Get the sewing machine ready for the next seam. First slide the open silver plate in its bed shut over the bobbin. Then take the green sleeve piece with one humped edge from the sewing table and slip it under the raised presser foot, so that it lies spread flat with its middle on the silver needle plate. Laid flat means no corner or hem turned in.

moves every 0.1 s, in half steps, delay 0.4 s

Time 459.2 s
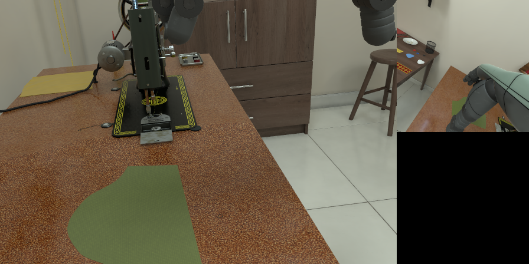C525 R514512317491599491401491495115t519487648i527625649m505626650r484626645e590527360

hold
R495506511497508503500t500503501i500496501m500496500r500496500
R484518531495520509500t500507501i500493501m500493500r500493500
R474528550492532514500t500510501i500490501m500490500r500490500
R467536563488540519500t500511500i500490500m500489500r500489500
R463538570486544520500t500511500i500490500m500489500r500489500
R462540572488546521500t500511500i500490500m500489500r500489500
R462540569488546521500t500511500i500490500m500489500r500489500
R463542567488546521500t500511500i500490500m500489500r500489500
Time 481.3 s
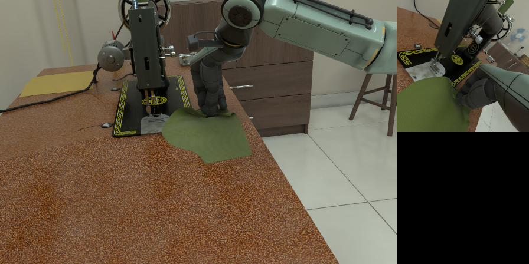C525 R502579448499600501458499591000t518550649i526561650m505558650r484558646e601543409

Rt500481500i499523498m501513499r501512498
Rt499487500i499518497m500509500r501503498
Rt499490500i499506499
Rt499492500i500500501
Ri500495502m500501500
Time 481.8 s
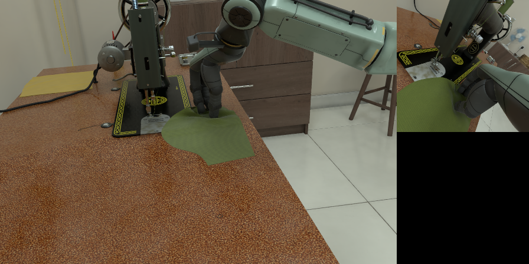C525 R502579448499600501458499591033t520532649i528584651m505583650r484588647e601543409

Ri500496501m500501500
Rt500501500i500501500m500499500r500499500
Rt501507500i500500499m500498500r500496500
Rt501512499i500497499m500497499
Rt501513498
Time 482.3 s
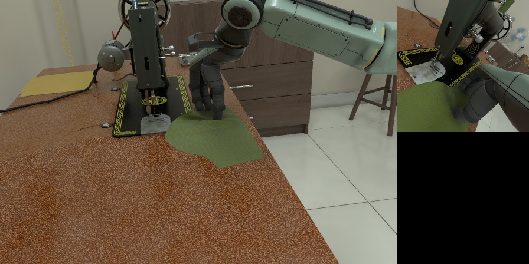C525 R502579448499600500458499591050t519520648i527591650m505588650r484589646e601543409

Rt500508499m500498499r500498500
Rt500501500m500498500r500497500
hold
Rt500497501
Rt500497501i500500501r500499500
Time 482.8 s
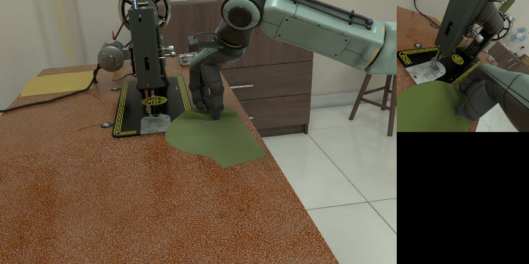C525 R502579448500600500458500591036t520532647i527588649m505586649r484585646e601543409

R500494500t500496501i500501501r500499500
R500478500m500500501
R500462500t500496501i500498500m500502501r500502500
R501460499t500494501i500501500m500505501r500508500
R501468499m500505500
R500484500
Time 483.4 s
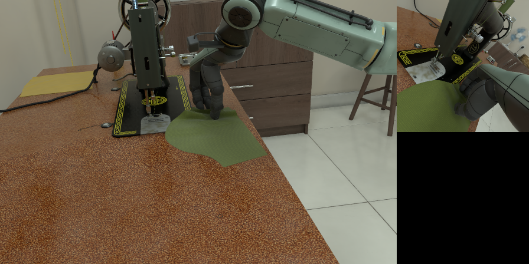C525 R502579448500600500458500591037t520530648i527588650m505584649r484582646e601543409

hold
hold
R504506501499508499500t500505500i500497500m500497500r500497500
R509512503499516499500t500507500i500494500m500494500r500493500
R513516504500520500500t500507500i500491500m500491500r500490500
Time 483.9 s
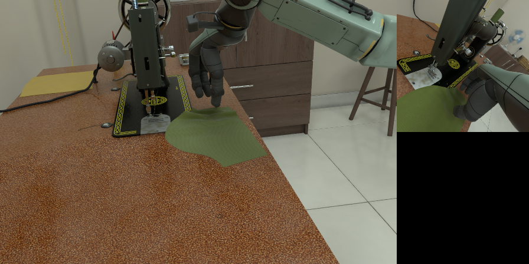C525 R502571448499600501458499591046t520524649i527589650m505589650r484589646e599542409

R513518504501522499500t500506500i500495500m500495500r500494500
R510518504500518497500t500505500i500495500m500495500r500495500
R507516504499512499500t500504499m500499500
R504516501500506500500t500510497i500493498m500496499
R503516500t500500499i500499500m500499500
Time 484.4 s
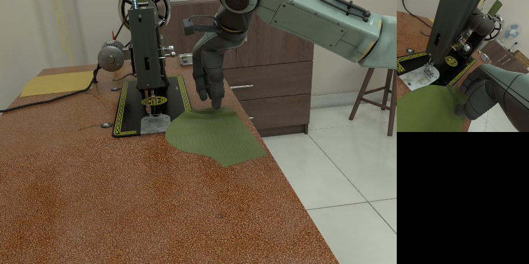C525 R504573449500600500468500595035t520529649i527583650m505584650r484584646e599542409

R501518499t500505499i500497499m500498499
R500516500t500507498i500496499m500498499
Rt500497501i500501500m499500500r500499500
R500504500m500500501r500500499
Ri501505502
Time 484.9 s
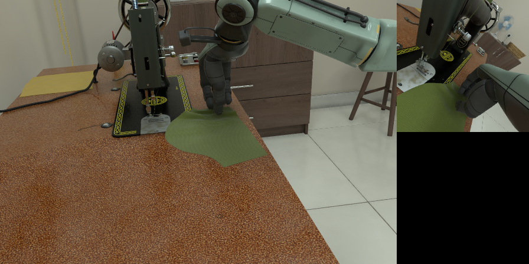C525 R505578449501600500478500597020t520539647i527576649m505578649r484579646e598542409

Rt500495502i501504502
Rt499496501i501504501
Rt499497501
Ri500503501
Rt500497501
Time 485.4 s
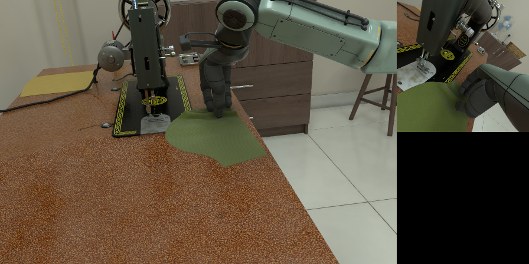C525 R505579449500600500478500597021t520537648i527576649m505578650r484578645e599542409

hold
Rt500497500
Rt500504500i500496500m500497500r500498501
R501508499t500506500i500493500m500495500r500496501
R501508499499502499500m500495500
Rt500507500i500493500m500495500r500494500
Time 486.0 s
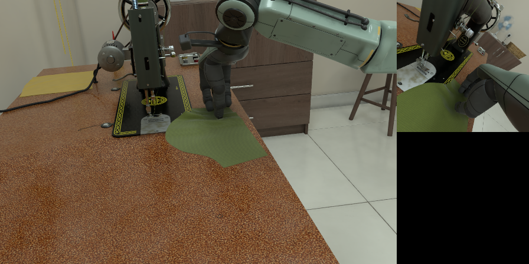C525 R505579449500600500478500597025t519534649i528579651m505578650r484579645e599542409

Rt500507499i500493499m500495500r500494500
Rt500507499i500493499m500495500r500494500
Rt500507500i500493500m500495500r500494500
Rt500506500m500495500r500494500
Rt500506500i500495500m500495500r500494499
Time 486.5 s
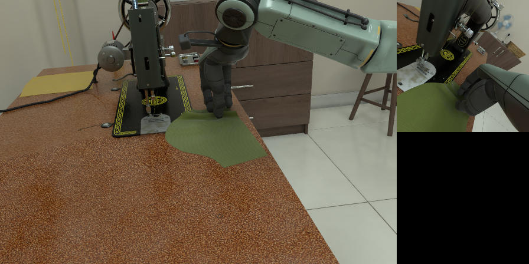C525 R505579449500600500478500598015t519538649i528571651m505572650r484574646e599542409

Rt500508499i500494499m500494500r500494499
Rt500508499m500494500r500494500
Ri500498499m500497499
Rt501510497i499494498
Rt502518493i499490496m500497497
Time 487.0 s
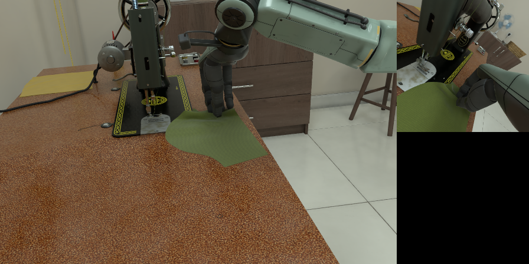C525 R505579449500600499478501598000t519545650i528562651m505565650r484565646e598542409

Rt503523490i498486494m500495497
Rt503522491
hold
hold
hold
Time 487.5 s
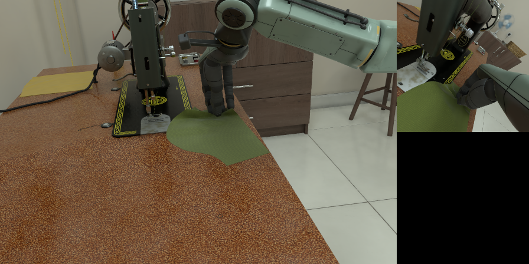C525 R505579449500600499478501598000t518550649i528560650m505560649r484559646e598542409

hold
R503492500499500507500
R504484501499498513500
R500480500499494518500
R494480497499490521500
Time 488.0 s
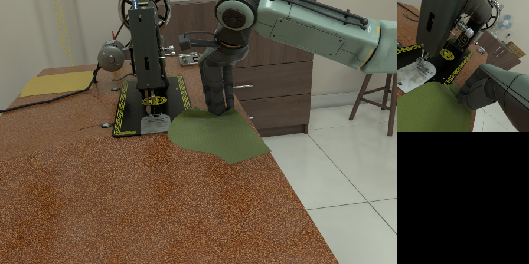C525 R505579449500600500478500598000t517552648i526560650m505560649r484559646e599542409

R491482497499488518500
R487486499500488517500
R489492497500490514500t503503499i501499499m501501500r500504500
R493494499499492510500
R497498500500496506500t503505499i501497499m501500500
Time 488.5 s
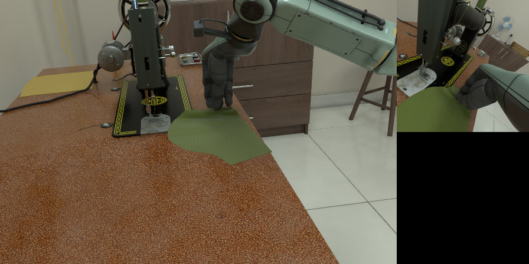C525 R504575449486599498473498596000t517552648i526561650m505560649r484559646e605545408

R500500500t503511496i499493497m500497499
Rt502506498i499495498m500498499
Rt501500499i500499499m499500500
hold
Rt502502499
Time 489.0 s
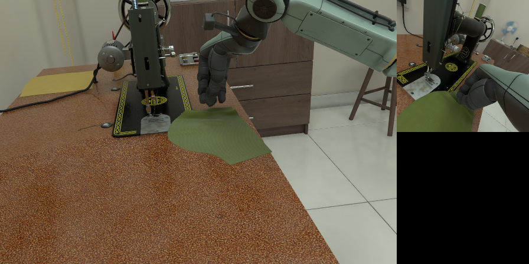C525 R502573449477597497467495594000t518551648i528563650m506562650r484562646e609547408

Ri500498499m501499500
R501500499498502496500t501501500i500499500m501501500r500501500
R504500498500506489500t501493501i500507501m500507501r499508500
R507500498501508484500t501484500i501513501m500513500r500511500
R508502497502508483500t501483501i501514501r500516500
R508504497501508482500t500487500i500513500m500512500
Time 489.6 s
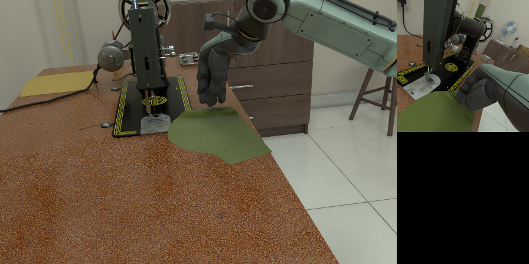C525 R502573449476597497467494594000t518551648i528563650m505561650r484563646e610547408

R508506497500508483500t500494500i499507499
R507506498501508484500i499503499
R506506497500508486500t501500500i499500499
R503508497501506490500
R501516499
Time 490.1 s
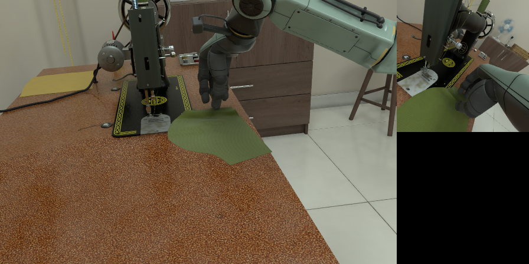C525 R504574448490599499473498596023t519534649i529577651m505575650r484578646e603544408

R500520500
R501520501
R501516501
R500512500
hold
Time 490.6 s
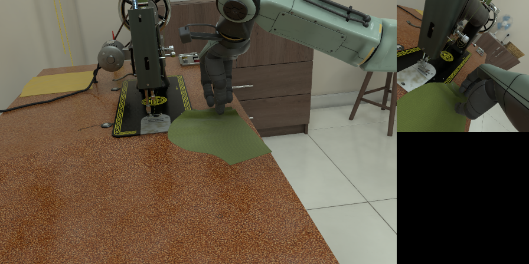C525 R506576448500600500479500598028t519533648i527579650m505579650r484580646e599542408

hold
R500506500497500500500t500495500i500504500m500505500r500504500
R500508500493500499500t500491500i500508500m500510500r500508500
R500506500494500497500t501486500i500512500m500515500r500510500
Rt500489500i500516501m500517500r500510500
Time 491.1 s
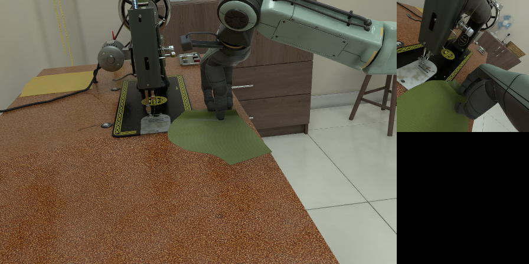C525 R506579448500600500478500598028t519533648i527579650m505579650r484580646e599542408

Rt500494500i500514501m500514500
Rt500499500i500511501m501510500
R501506501i500508500
Ri500505500m500498501
Rm499493501
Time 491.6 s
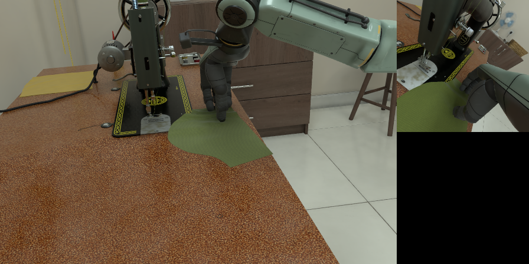C525 R506579448500600497478503598050t520521648i527588649m505592649r484590646e599542409

Ri500500501m499492501
Ri500499501m500493501
Ri500497501
Ri501497500m500497500
Ri501496500
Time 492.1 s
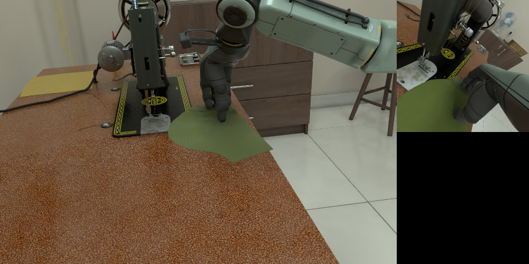C525 R506579448500600498478502598060t520520648i527599650m505598649r484594646e599542409

Ri501495500
hold
Ri500496500m500501500
Ri500496500m500502500
hold
hold
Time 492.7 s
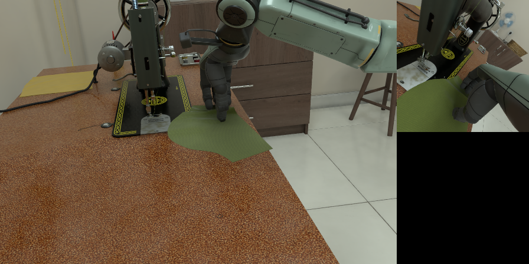C525 R506579448500600498479502598054t520520648i528595650m505591650r484594646e599542409

Rm500501500
Ri499499500
R498508496501498499500m500501500
R496508496504498501500
R490508496503500500500
R487506496
R483506498
R483506498i501501499
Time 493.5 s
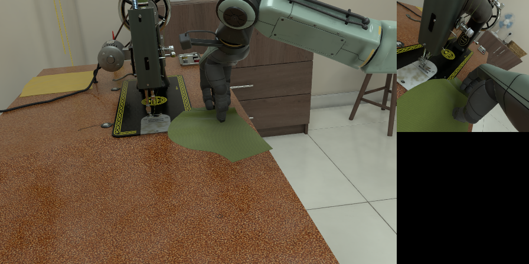C525 R505579448500600499478501598054t520520648i527592650m505593650r484594646e599542408

R486506497
R489506497i501502500
Rt501499501
R496506499
hold
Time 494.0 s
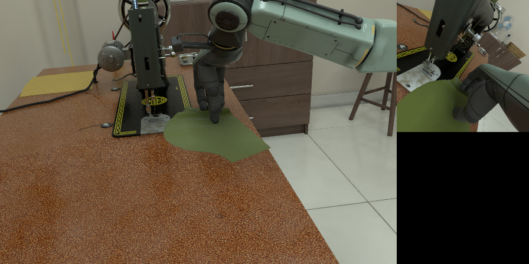C525 R502579447500600500478500598053t519520648i527591649m505593650r484594646e596541408

hold
Rt502499500m500500501
Rt502496500i500503501m500503501r500503500
Rt502492500i499508501m501508501r500506500
R501508499t502488499i499512500m501513500r500509500
Rt500489500i500516499m501517500r500510500
Ri500514499m500515500
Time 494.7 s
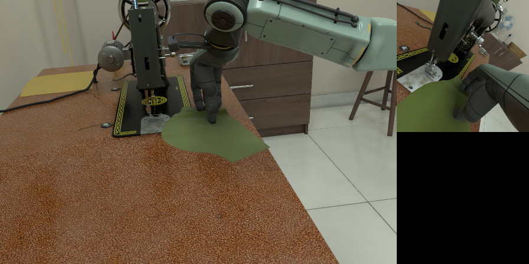C525 R500579447500600500478500598054t518520649i528593650m505593650r484594646e594540408

Rt499495500m500511500
Rt499497500i500499500
Ri500495500m499505500
R501508501t499502500i500498501m499502501r500499500
Rt500506500i500498501m499498501r500498500
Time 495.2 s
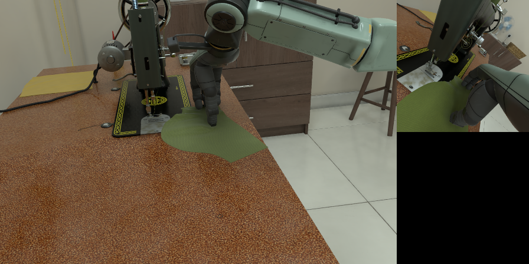C525 R500579447500600500478500598081t520508649i527609650m506607649r484605646e595540408

Rt500510500i500497501m500496501
Rt501509500i500495500m500496500
Rt501506500i500497500r500499500
Rt500503500m500497500r500497500
Rt500492500r500501500
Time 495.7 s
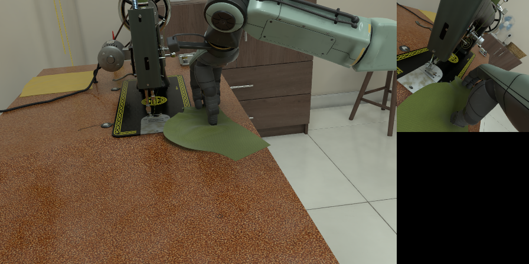C525 R500579447500600500478500598080t519510649i527609650m505609649r484605646e595540408

R500494500t500488499i501501499m500500501r500503500
R501478499t500487499
R504464487t500494499m500501500
R515464459501496501500t500500501i500501500
R524472432504494501500t500502501
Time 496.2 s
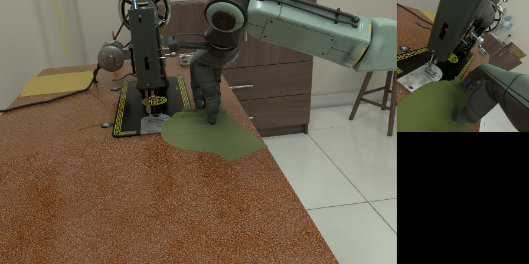C525 R500579447500600500478500598073t519513649i527605651m505605650r484603646e595540408

R531488416506494500500
R532498406504492498500
R532502406504492498500t500501500
R532502406504492498500
R533502404504492498500
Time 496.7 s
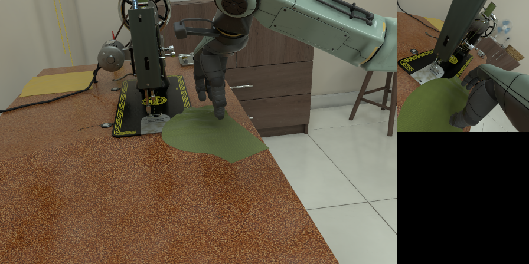C525 R504571436499600502475498597082t519505649i528606650m505606650r484606646e597541405

R533502404506492500500
R533502404506492500500
R533502407504492498500
R532502412501494499500
R527502423501494499500
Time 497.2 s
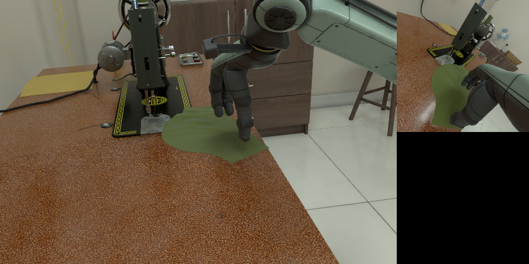C525 R513571411499600507468493594081t519506649i528606650m505606650r484606646e606545395

R520500442503494500500
R512500462
R505502483
hold
hold
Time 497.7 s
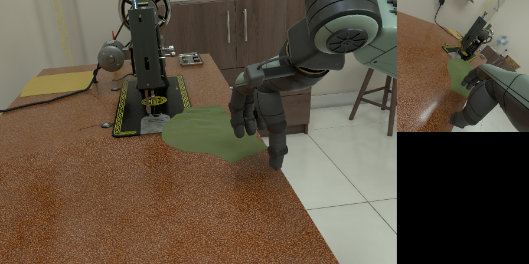C525 R521571387498599512462488592081t519506649i528606650m505606650r484606646e611547387

hold
Rt503501500i500502500
Rt531518500i501517497m500509501r500503500
Rt560547488i503538488m500535499r499514499
Rt564576467i505552476m500553491r497539492
Rt533590448i506547471m500559478r495551482
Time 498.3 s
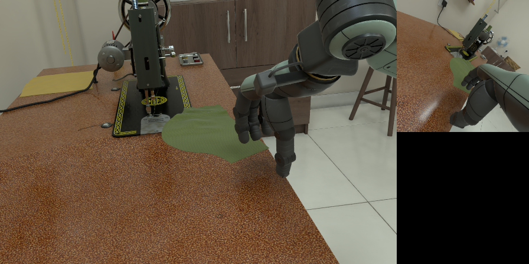C525 R522572384498599512461488591081t519506649i528606650m505606650r484606646e612547386

Rt492578449m501539478r495550474
Rt478546469i502513488r496529479
Rt481519489i501504495m500511490r498514487
Rt491505498
R500508500501500499500m500505495
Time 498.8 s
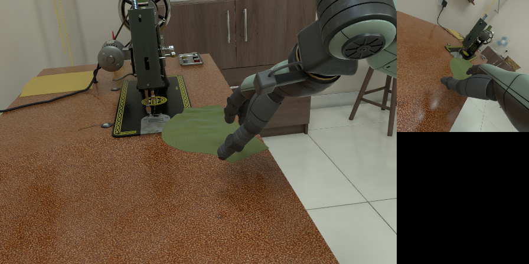C525 R522572384498599512461488591063t593577620i532659629m505658642r481643639e612547386

R500528497503502500500i500501499
R498548496506504503500
R500560494507504501500
R500564494507502501500
R500560497506502503500
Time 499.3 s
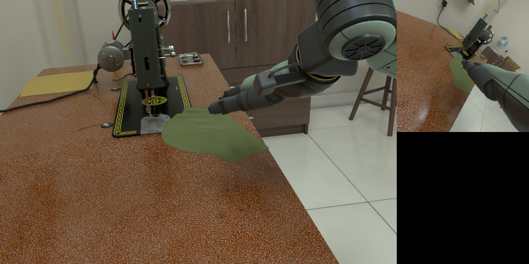C525 R522572384498599512461488591034t569624589i535671616m506683623r477673617e612547386

R500550497
R500536497
R494524503500502500500
R481510515500504500500
R467504521499504501500
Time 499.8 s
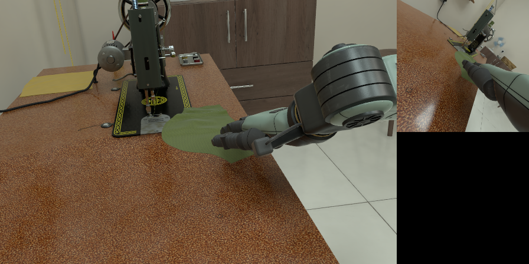C525 R522588383498598519464482592035t568624589i535672616m506683622r477673617e614547385

R461502524497504500500m500497503
R461502524499504499500m500497504
R459502522499504499500m500496505
R458502518497504500500
R458502515497506500500m501496505
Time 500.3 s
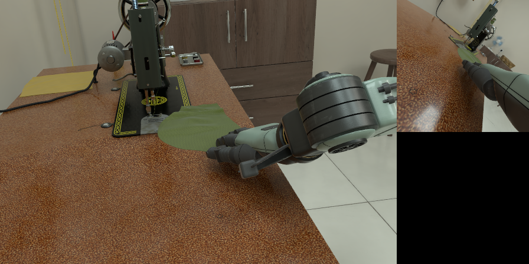C525 R518593385497598520467480592036t568624589i535672615m506686619r477673617e611546385

R455502512497506500500m501495506
R454502511497504500500
R455502510497504500500
R454502508497504500500m501494506
R454502508497504500500m502494507
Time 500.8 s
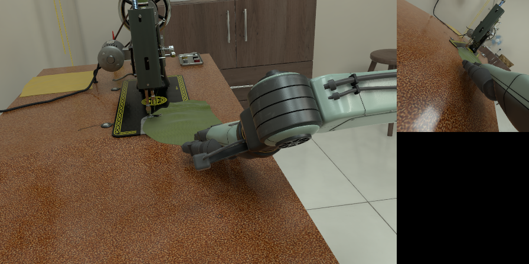C525 R507593391499598520471480594036t568624589i535672615m505686620r477673617e600541384

R452502507497504500500
R455504507494504500500
R458502507494504500500
R468504505497504500500m501494506
R482504502m501494506
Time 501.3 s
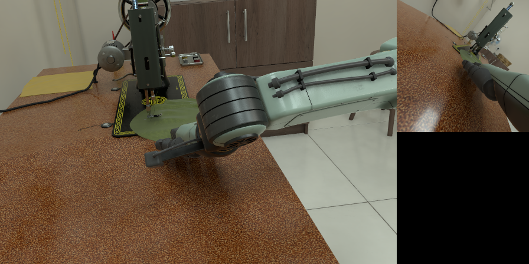C525 R494593394500598521476479595035t568624589i535672615m505684621r477673617e586532381

hold
hold
R499504501494494500500
R497504503496490499500
R497506503496492499500
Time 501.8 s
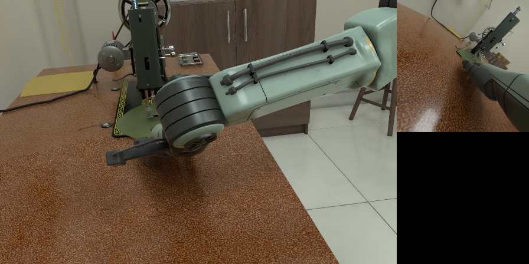C525 R484593396500598521480479596035t568624589i535672615m506684622r477673617e574521379

R496504502496494499500
R499504501496494499500
Rm502495506
R500506500
R500506500497500500500
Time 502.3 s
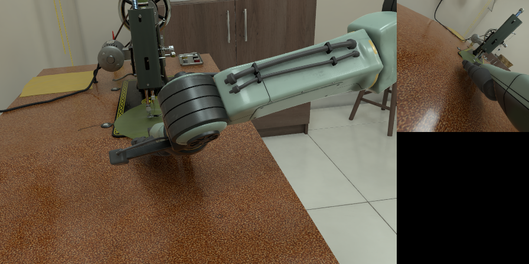C525 R484593396499598521476480595035t568624589i535672615m506684622r477673617e576523380

hold
hold
R504482498m500495506
R508460497496498499500
R521456495497494500500m499500500
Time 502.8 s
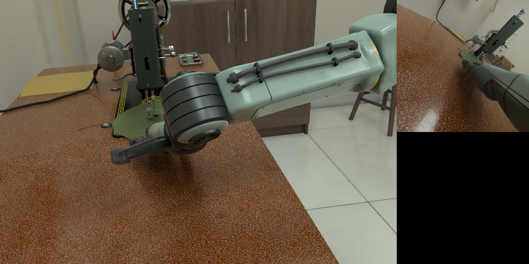C525 R483593396499598521474479594035t568624589i535672615m506684622r477673617e576524381

R537462494501490501500m499504495
R545466493503488500500
R552466492504486501500
R562466490504482501500m500501498
R568464490504482501500
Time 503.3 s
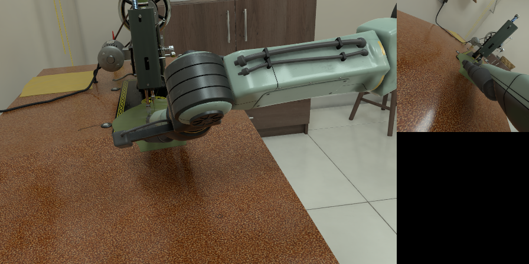C525 R485587396498598520472481594033t568624589i535672615m507679628r477673617e581529382

R572460488507480501500
R576460487507480501500
R566468489504484501500
R548476493503488500500
R525486497503494500500
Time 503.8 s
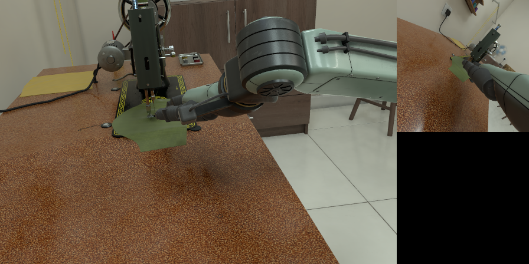C525 R500577393493597522459477588035t568624589i535672615m506683622r477673617e600542385

R508496500501498499500
R500500500
hold
hold
hold
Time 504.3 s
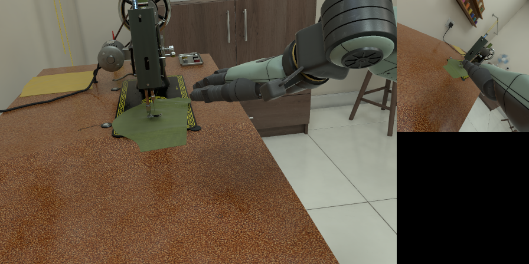C525 R515569391488596525447473581035t568624589i535672615m506683622r477673617e616548388

hold
hold
hold
hold
hold
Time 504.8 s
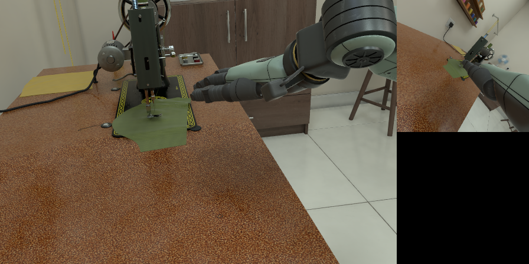C525 R515569391489596525447473580035t568624589i535672615m506683622r477673617e616548388

hold
hold
hold
hold
hold
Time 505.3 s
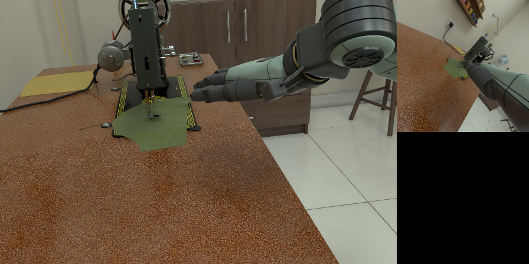C525 R515569391489596525447473580035t568624589i535672615m506683622r477673617e616548388

done
